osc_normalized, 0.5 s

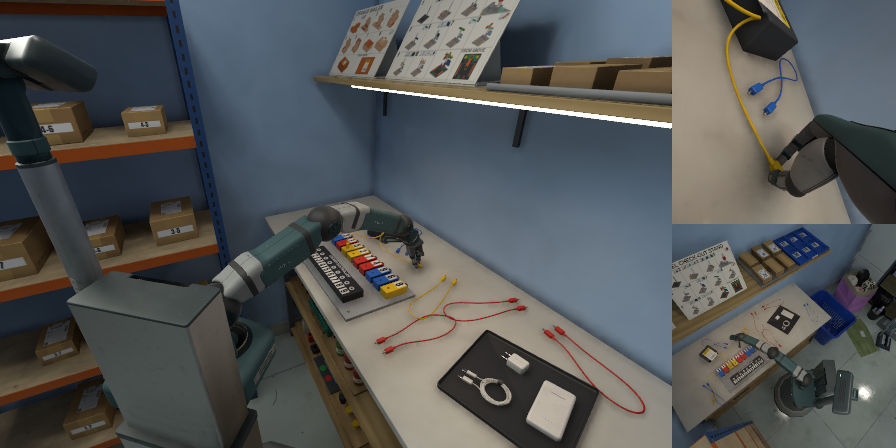R 695 -441 16, -9 -23 -97, 96 -27 -3, 2, tips 15 34 124, 16 58 125, 6 44 68. Base. Camera -438 -438 742, 86 25 -45, 26 -96 -3

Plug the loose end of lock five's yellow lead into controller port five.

[-0.058, 0.126, 0.305, 0.046, -0.082, -0.086, 1.00, 0.000, 0.000, 0.000, 0.000, 0.000, 0.000, 0.001, 0.004, -0.018, 0.000, 0.000, 0.000]
